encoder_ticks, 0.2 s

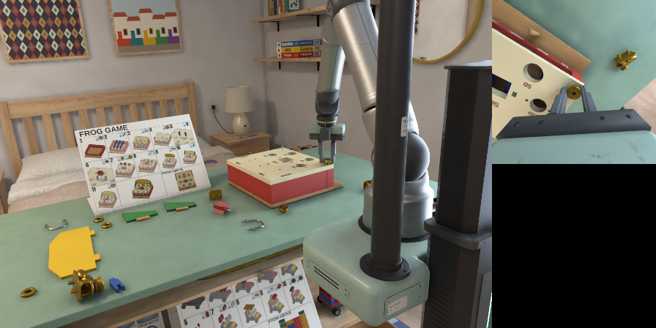R joints 4 26 -19 113 12 43 19, 477 -158 117, 0 0 -100, -77 -64 0, 27. Torso joints 502. Base. Camera -510 645 502, 86 -43 -29, -46 -88 -7
2097,2345,1831,3332,2190,2537,2268,27,502,0,0,2048

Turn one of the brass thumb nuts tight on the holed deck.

2041,2358,1760,3331,2239,2542,2527,14,502,0,0,2048
